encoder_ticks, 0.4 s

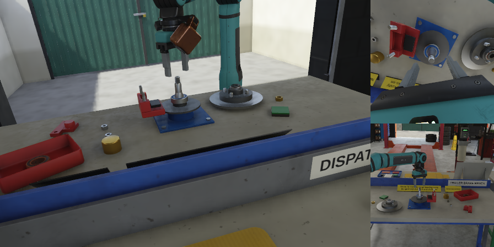R joints 53 -5 100 0 85 -74, 388 -437 169, 0 0 -100, -35 94 0, 69. Camera 1168 -785 371, -82 38 -42, 45 89 -8
2653,1993,3184,2047,3017,1208,69

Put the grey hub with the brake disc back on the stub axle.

2593,1923,3248,2049,3022,1051,69
